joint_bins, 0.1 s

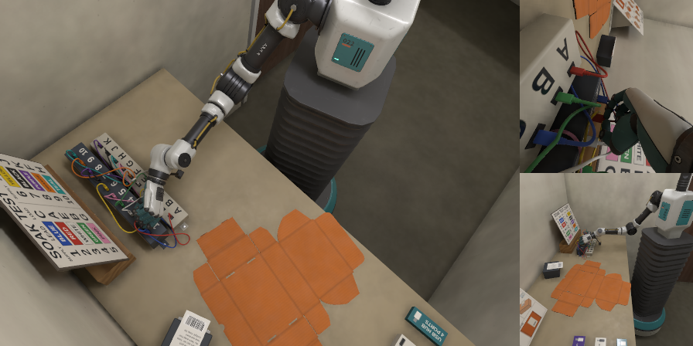R joints 19 20 70 56 -22 -106, 637 -393 918, 76 -47 -45, 58 81 13, 0, tips 18 39 106, 21 53 108, 6 43 63, -10 41 57, -22 41 52. Torso joints 458. Base. Camera 821 -30 2041, -41 -7 -91, -39 91 11

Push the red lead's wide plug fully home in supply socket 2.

128 128 128 126 128 130 1 128 128 128 128 128 128 128 128 128 128 128 128 128 128 128 128 128 128 128
